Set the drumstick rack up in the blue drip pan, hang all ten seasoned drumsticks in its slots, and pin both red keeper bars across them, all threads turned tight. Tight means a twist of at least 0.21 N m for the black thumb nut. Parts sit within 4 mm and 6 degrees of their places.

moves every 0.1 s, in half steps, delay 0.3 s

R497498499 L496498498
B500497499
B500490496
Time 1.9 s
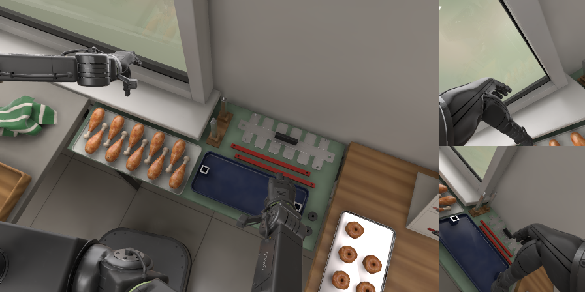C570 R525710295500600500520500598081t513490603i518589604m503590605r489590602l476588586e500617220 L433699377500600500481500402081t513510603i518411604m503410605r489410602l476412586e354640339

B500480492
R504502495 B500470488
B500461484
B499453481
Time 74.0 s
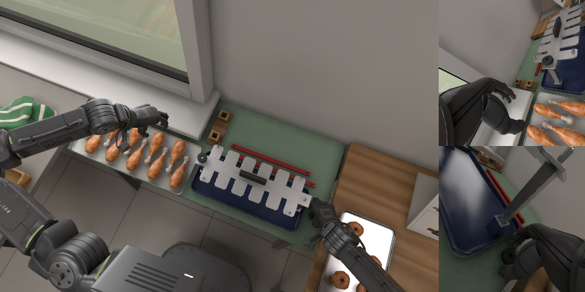C570 R566770293500600500496500600042t513512605i520566606m506567606r492534556l482533550e594686212 L446722348500600500416500446042t512488604i520434606m505433605r492466556l482467551e359674302

Rt500504500i500494500m500494500
Rt500504500i500494500m500494500
Rt500504500i500493500m500494500
Rt499500500i500493500m500498499
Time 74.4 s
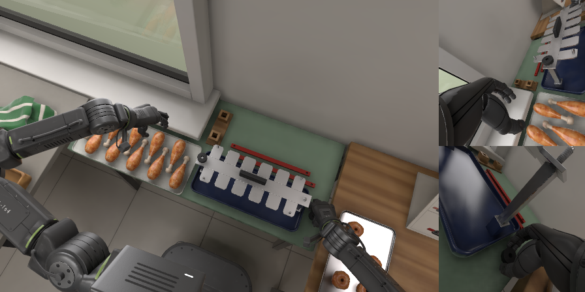C570 R566770293500600500496500600029t513517605i520559606m505559606r492534556l482533550e594686212 L446722348500600500416500446042t512488604i520434606m505433605r492466556l482467551e359674302

Rt500503499i500498499m500497498
Rt501510498i500497498m500495498r500500499
Rt502517496i499495498m499494498r500500497l501500498
Rm499494498
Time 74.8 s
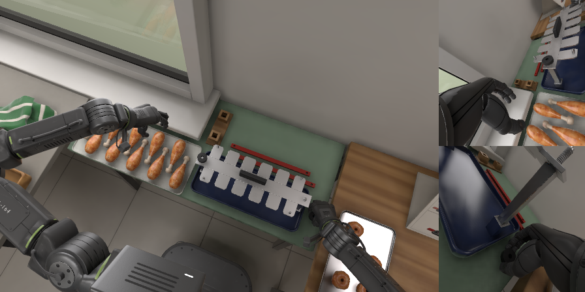C570 R566770293500600500496500600024t512517605i520553606m506555606r492534556l482533550e594686212 L446722348500600500416500446042t512488604i520434606m505433605r492466556l482467551e359674302

Ri499493498m499492497
Rm500492497r500500498l500500498
Rr500500498
Rt500515496r500500498l500500498
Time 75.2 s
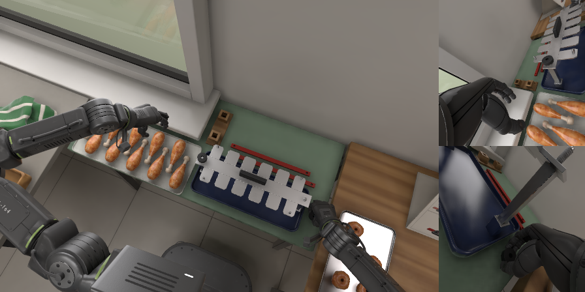C570 R566770293500600500496500600022t513520604i520554606m505555606r492534553l482533548e594686212 L446722348500600500416500446042t512488604i520434606m505433605r492466556l482467551e359674302

Rr500500498l500501498
Rm500492497r500500498
Rt501516496r500500498l500501498
R499480498 L504498494500494500500t500499500i500501500m500501500
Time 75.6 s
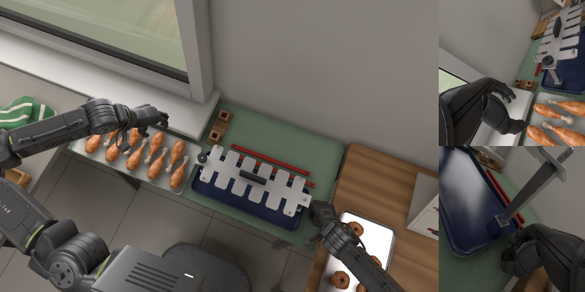C570 R566770293500600500496500600021t513520604i520553605m505555606r492533551l482533546e594686212 L446722348500600500416500446042t512488604i520434606m505433605r492466556l482467551e359674302

R500446500500498500500 L515498488500484500500
R504410501500492500500r500501499l500501499 L526498483500472500500e517476518
R506384500500480500500e496474453 L535498478500464500500e526470527
R509372501500470500500 L540496474500458500500
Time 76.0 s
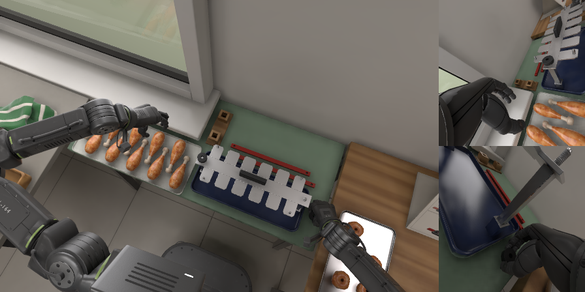C570 R566769293500600500496500600021t513520604i520553605m506555606r492533549l482534544e594686212 L446722347500600500417500445041t513487604i520434606m505434605r492466556l482467551e359674302

R511366502500460500500 L543498471500454500500
R510362505501456502500i498493498r499501499 L545496472500454500500
R510362505501452502500 L543498472500452500500
R504378505501452502500 L543496472500452500500
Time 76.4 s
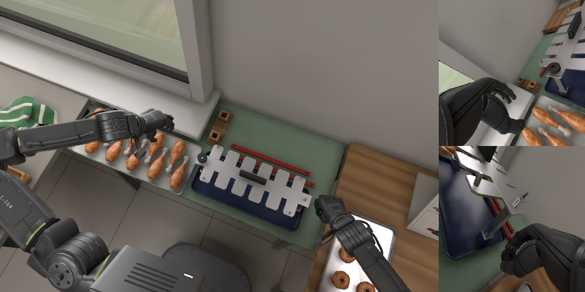C570 R568750294500600500485500599021t513520604i520553605m506555606r492534548l482535543e594682205 L452722344500600500430500429040t513487604i520434606m505434605r492466556l482467551e362670305

R496406506501450502500 L543498472502452499500
R485438505500450500500 L543496472502454499500
R479464505500450500500 L542498473502454499500e591456545
R473482507500452500500 L540500476499454498500e597448537
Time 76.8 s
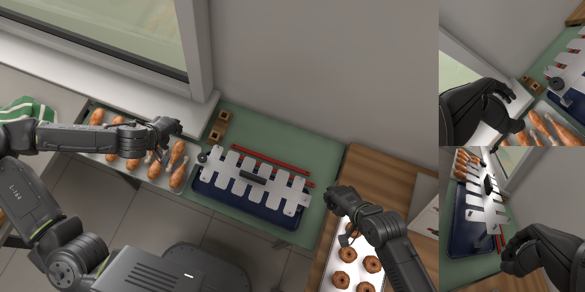C570 R569731295500600500463500593021t513520604i519553605m506555606r491535547l482535543e593679201 L458722340499600500449499414040t513487604i520434606m505434605r492466556l482467551e372665313

R468496507500452500500 L538502476499454498500e605440528
R467504507500452500500 L537504479500454500500e609442522
R464508506500452500500 L535506479500452500500e610440513
R464510506501452502500 L534506482500452500500e611442504
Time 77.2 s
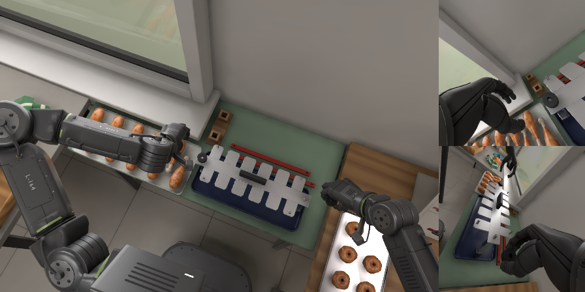C570 R566723296500600500435500576021t513520604i519553605m506555606r491535547l482535543e594676206 L466721335500600500477500403040t513487604i520434606m505434605r492466556l482467551e386657321

R464510506501452502500 L533508485500452500500e613446495
R464510506501452502500 L533508485500454500500e609452490
R464510506502452499500 L531510485500454500500e605460485
R466510505502456499500 L528510484500458500500e595466482
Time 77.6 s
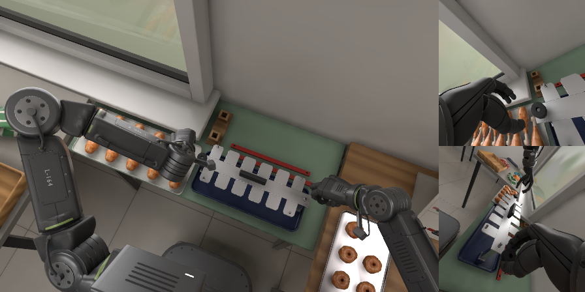C570 R561724297500600500419500558021t513520604i519553605m506555606r491535547l482535543e594675213 L472723333500600500500500400040t513487604i520434606m505434605r492466556l482467551e404648323

R470508504502462499500 L523508486500464500500e583470478
R477506501500474500500 L518504490500474500500e561476479
R485502501
L501500497500494500500
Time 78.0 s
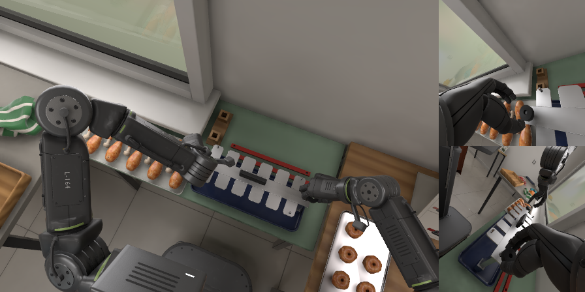C570 R555726299499600501405499531021t513520604i519553605m506555606r491535547l482535543e594675221 L478725330500600500530500404040t513487604i520434606m505434605r492466556l482467551e421640321

R496498499
hold
hold
hold
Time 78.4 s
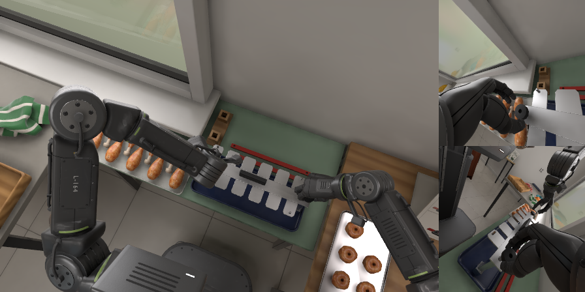C570 R553727299499600501403499523021t513520604i519553605m506555606r491535547l482535543e594675225 L480725329500600500538500408040t513487604i520434606m505434605r492466556l482467551e429637319

hold
hold
hold
R496498499 L496500499
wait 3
L496500499
R496500499 L496504499
R493502498 L496508499e508500499
R493504498 L496512499e511498496
R493506498e499494504 L496512499502500499500e513496495
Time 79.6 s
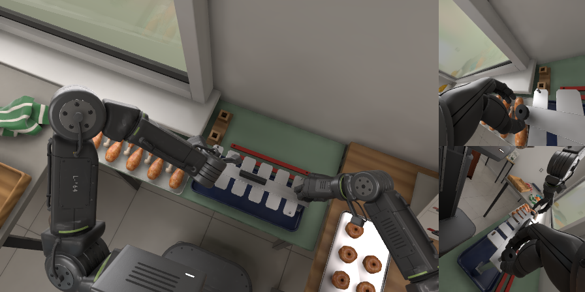C570 R553727299499600501403499523021t513520604i519553605m506555606r491535547l482535543e594675225 L480725329500600500538500407040t513487604i520434606m505434605r492466556l482467551e429637319

R495508498 L496514499e513498495
R495510498 L496514499e514500497
R495512498 L496514499e512500498
R496512499 L497514499e511502501
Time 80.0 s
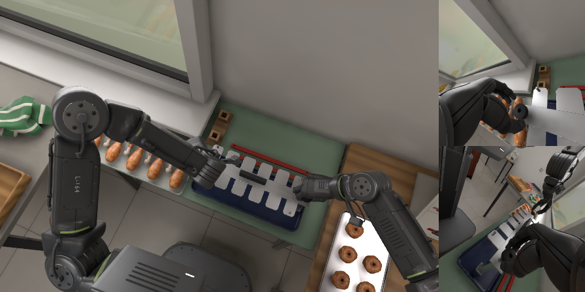C570 R552728299499600501403499523021t513520604i519553605m506555606r491535547l482535543e594675225 L479727329500600500538500407040t513487604i520434606m505434605r492466556l482467551e430637318

R497512499 L497514499
R497512499 L497514499
R497508499 L497510499
R497504499 L497506499
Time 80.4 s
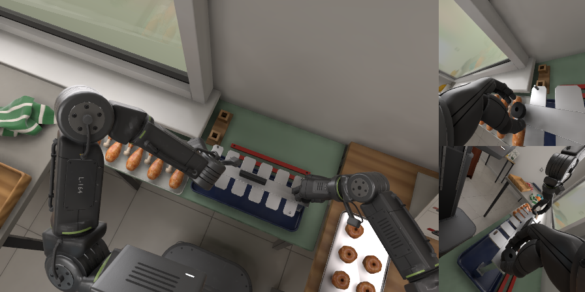C570 R552730299499600501403499523021t513520604i519553605m506555606r491535547l482535543e594675225 L479730329500600500538500407040t513487604i520434606m505434605r492466556l482467551e432636318

hold
hold
hold
Rt501519494i499491497m499491496r500501500 L498500501500502500500t500494500i500506500m500505500
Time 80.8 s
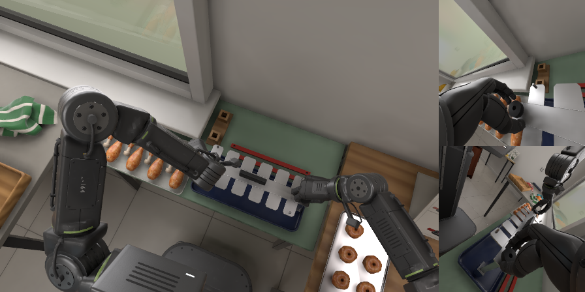C570 R552732299499600501403499523021t513520604i519553605m506555606r491535547l482535543e594675226 L479731330500600500538500407040t513487604i520434606m505434605r492466556l482467551e433637318

R500498500500502500500t501520494i499490497m499490496 L498500501500504500500t500489500i500512500m500511500
R500498500500506500500 L497500499500508500500t500491500i500509500m500509500
R501498502500512500500 L497498499500512500500t500494499i500503499m500502499r500500499l500500499
R500498500500524500500 L497498499500522500500t501489497i499504498m500502498r500500498l500500498
R500498500500538500500 L497498499500538500500t501482494i499508497m500506497r500500497l501500498
R500498500500560500500 L497498499500572500500l501500498
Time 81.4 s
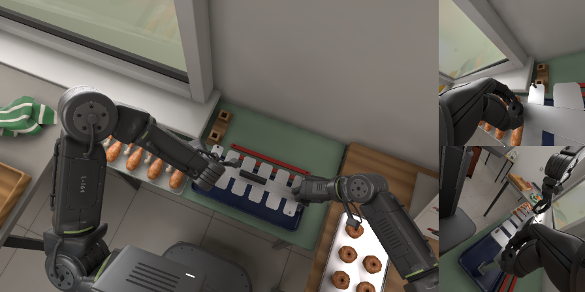C570 R552732299499600500403499524021t513521604i520553605m505555606r491536547l482535543e594675225 L479732330500600500536500407025t513480605i520442606m505443605r492466556l482467551e433638318

R499498498501580497500 L497498499499604498500t500483495i499511497m500508498r500500498l501500498e390528525
R497498499502594499500 L497498497499628498500r500500498e340570538
R496498499502600499500 L497498497499636498500r500500498l500500498e312606537
R496498499501600502500 L496498499501640497500r500500498l500500498e314622517
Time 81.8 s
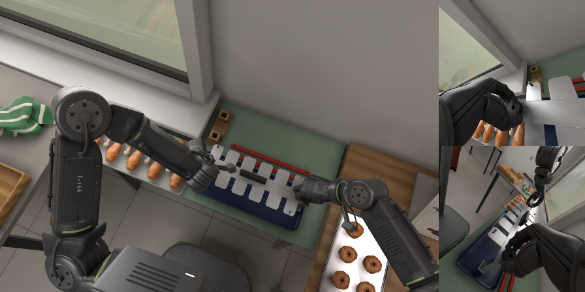C570 R552732299499600500409499542021t512521604i520553605m505555606r491536547l482535543e594676221 L479732330499600500516500401022t513477604i520442605m505443604r492466553l482467548e429637319

R497498499501600502500 L496498501502638499500e341616499
R497498499501596502500 L496498501501632497500r500500498l500499498e380594488
R499498498502592499500 L496500499501626497500e428556487
R500498500502586499500 L498498501501618496500e461532492
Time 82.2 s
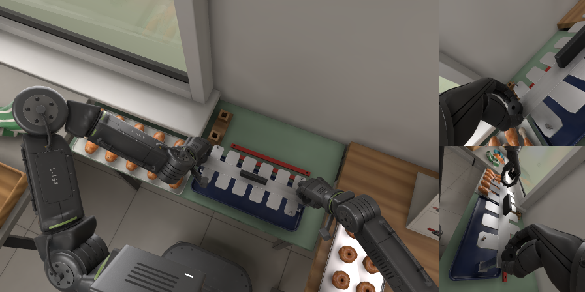C570 R552732299501600501439500579021t512521604i520553605m505555606r491536547l482535543e594675213 L480732329499600499453499411022t513478604i520443605m505443604r492466551l482467546e402650324

R500498500502584499500 L499498503501614496500r500499499l500499499
R500498500502584499500 L501498502499614496500
R500498500502590499500 L501498502499622496500
R498498501500594500500e486468594 L499498498497630497500
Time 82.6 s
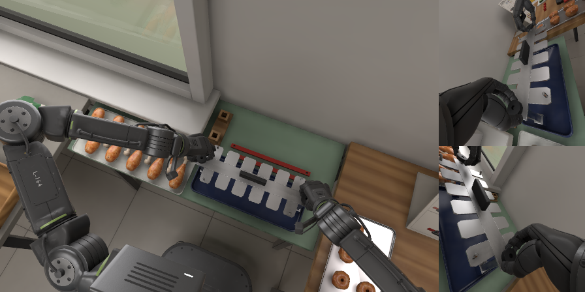C570 R552732299501600500495500600021t512521604i520553605m505555606r491536547l482535543e594675213 L479732329498600500403498476022t513477604i520443605m505443604r492467549l482466544e387662323

R496498499500598500500e469424614 L499498498497638497500r500499499l500500499
R496498499500600500500e441372630 L499498496497640499500
R499498498499602498500t503520494e416350632 L501498496497642499500e611508534
R503496497499596496500e405366617 L501496496498630501500e617478526
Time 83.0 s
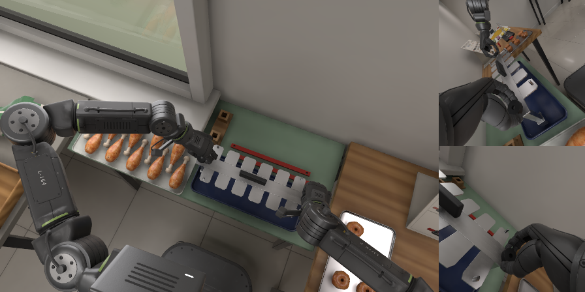C570 R552732299500600500544500590021t512521604i520553605m505555606r491536547l482535543e594673224 L479732330499600502409498542022t513477604i520442605m505443605r492466548l482465544e389670326

R503496497499568496500e427412578 L499496496498592501500
hold
R499496496500514500500 Lt500486496i499508498m500506498r499499499
Lt500489497i499507499m500505499
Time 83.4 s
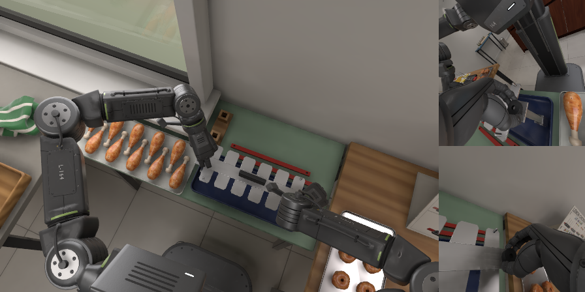C570 R552732299500600500581500558021t511521604i520553605m505555605r491536547l482535543e583652244 L479732330501600501458499591022t513477604i520443605m505443604r492465547l482465543e405672331

hold
L499498498
R499498498
Rt503514497i499493498m500493498 Lt500492498i499505499m500504499e506494500
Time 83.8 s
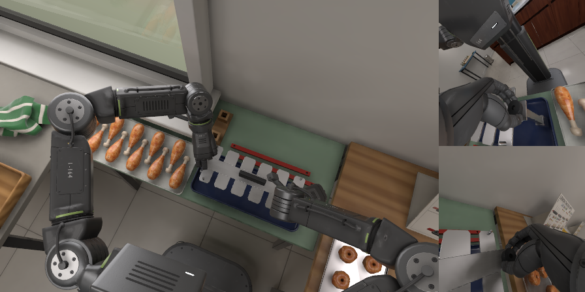C570 R552732299501600500593499538021t512521604i520553605m505555606r491536547l482535543e578647249 L479732330501600500487500599023t513478604i520442605m506443605r491464547l482465543e410670332

Rt501504499i500498499m500498499e494492502 Lt500498500i500501500m500501500
R499498496500496500500t500499500i500501500m500501500 L499498498500498500500t500501500i500499500m500499500e508486499
R499498496500492500500t500499500i500501500m500501500e489482499 L499498498500492500500t500501500i500498500m500498500
R499498496500478500500t500498500i500502500m500502500e496484489 L501498497500478500500t500501500i500498500m500498500
R499498498500446500500t500498500i500502500m500502500 L501498497500444500500t500502500i500497500m500497500
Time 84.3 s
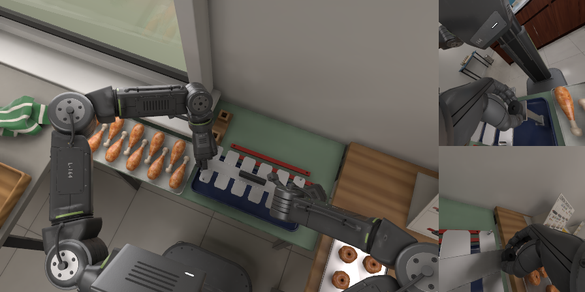C570 R552732299501600500593499538022t512520604i520553606m505556606r491536547l482535543e578647249 L479732330501600500487500599024t513479604i520442606m506443605r491464547l481465543e411670332

R497498499498410501500t500495500i499508500m500506500r500500501l500500501e556534415 L499498498500410500500t500505500i500496500m500496500r500500501l500500501e432488485
R497500497498384501500t500496500m500506500r500500503l500498502e584584376 L499498496500386500500r500501503l500501503
R499498496500374500500t500498500i500506500r500499503l501498505e589620353 L499498496500376500500m500498500r500502506l501502505
R502498495503372501500r500498505l500499503e573634350 L499498498499372498500r500501504l501501503e419474467
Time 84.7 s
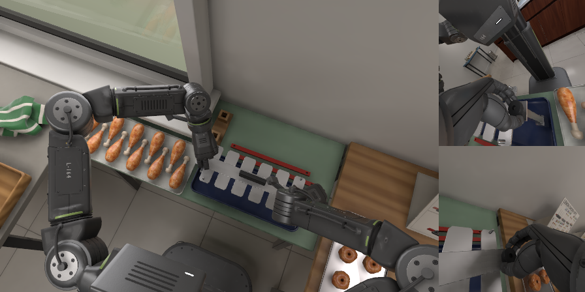C570 R552732299501600500587499549027t512518604i520556606m505558606r491536547l482535543e577644246 L480732330500600500475500597028t513481605i520439606m506440605r491464547l481465543e409668331

R503498497504374501500m500500499r500499504e548622369 L499496498499372498500e428480468
R504498499504382501500r500501503l500500501e525598400 L499496498501380496500r500500502l500500501e448470471
R504498501504392501500r500500502 L499496496501390496500e474456475
R504498501504398501500l500500501e504536469 L498498494501398496500l500500501e486472484
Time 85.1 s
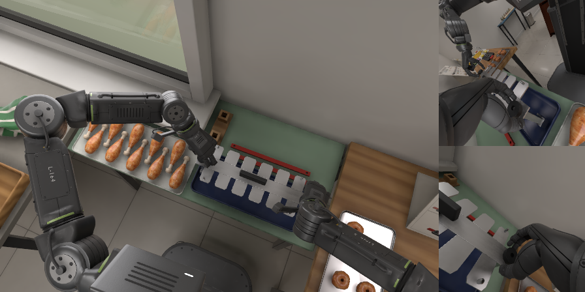C570 R552732299500600498537502593037t512514604i520564606m505564606r491535551l482533547e591659225 L479732330499600501420498560036t513485605i520436606m506437605r491466552l482467547e395664327

R503496501503398503500l500500501 L500498494499402496500r500500502l500500501e482512496
R500498500503396503500r500500501l500500501 L501498496499398496500l500500501
R500496500501390504500r500500501 L503496501501388497500l500500501
R498498501501382502500l501500501 L501496504503378497500l501500501
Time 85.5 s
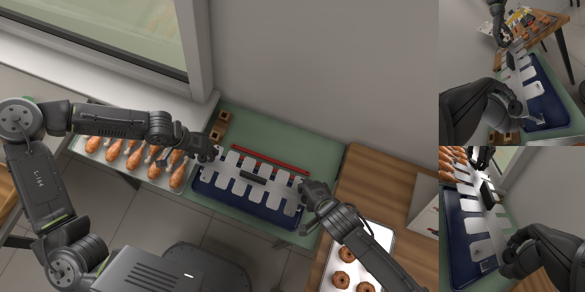C570 R552732299501600499473501596037t512515604i520564606m505563605r492534554l482534548e594672213 L479732330499600501400499498036t513485605i520436606m506437605r491466553l482467548e389658322

R498496501501374502500 L503496501503372497500e579502532
R498498501501370504500 L502496499503370497500l501500501e613464529
R496496501501370504500e482492608 L501496497502370499500e646420513
R496498499499370503500l500499501 L499498498503372501500e668392491
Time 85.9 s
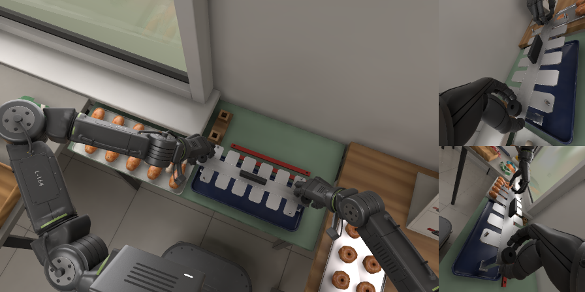C570 R553732299501600500427501569037t512515604i520564606m505563605r492534555l481533549e594673217 L479732329498600499415498448036t513485605i520436606m506437605r491466555l481467549e390663324

R495498498498372501500e459452620 L497498499503372503500e675384468
R495498498498378501500e433400626 L496496501503378503500e665394450
R497496499499412498500e434396599 L496494501503410503500e619426453
R502494499499452498500 L496496499503448501500
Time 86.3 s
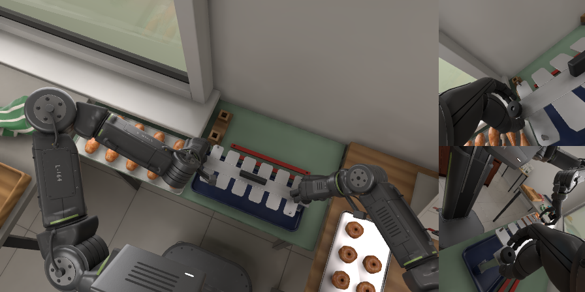C570 R553732299499600501400499502037t512515604i520564606m505563605r492534555l482533549e592672233 L480732329501600499472499404036t513485605i520436606m506437605r491466555l482467550e410654327

L495496498501480502500
L497498497
hold
hold
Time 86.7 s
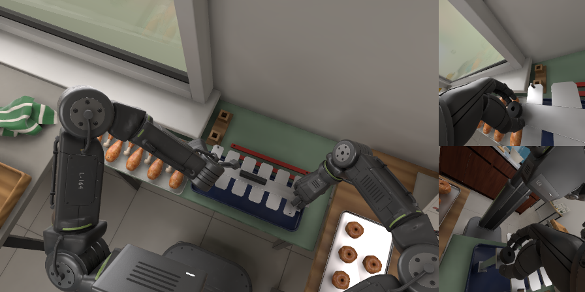C570 R552732299498600500419499441037t512515604i520564606m505563605r492534555l482533550e583659249 L480732330501600500536500407036t513485605i520436606m506437605r491466555l482467550e431640321

hold
R497498499499502498500t500502500i500496500m500498500 L497500499500502500500t500498500i500504500m500502500e505494496
R497498499499504498500t500508500i500494499m500493500 L497500499500504500500t500492500i500506500m500508500e508488491
R499498498500508500500t500510500i500494499m500490500 L498500501500508500500i500507500m500505500e509484489
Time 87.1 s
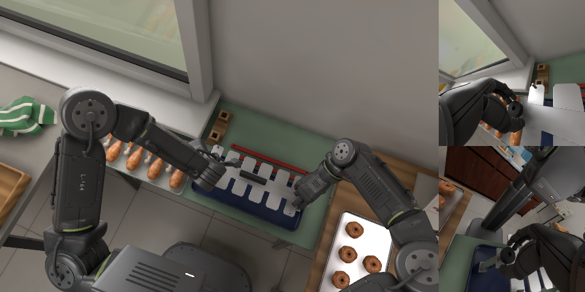C570 R553732299498600500420499440037t512515604i520564606m505563605r492534555l482533550e582658250 L480732329500600500538500408036t513485605i520436606m506437605r491466555l482467550e432640320

R500500500500512500500t500505500i500494500m500496500 L500498500500512500500t500495500i500507500m500505500e504484488
R500500500500522500500t501500500i500501500m500498500e513514483 L498498501500522500500t500499500i500502500m500501500
R500500500502538499500t501507498i499498499m500498499r500500499l500500499e524526466 L497498499500540500500t500492498i499504499m500504499r500500499l500500499
R499500498502572499500t502515496i499495499m500494498r500500497l501500498e542548433 L497500499500572500500t501484495i499507497m499507497r500500497l500500498e442502509
